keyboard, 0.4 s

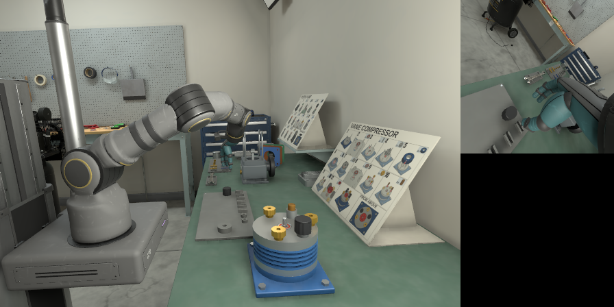R -20 241 976, 0 100 0, -33 0 94, 44, tips 12 11 104, 20 67 106, 5 67 106. Base. Camera 368, -1 20 98, 100 4 0

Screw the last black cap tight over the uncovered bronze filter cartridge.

> a3 f50 w3 q2
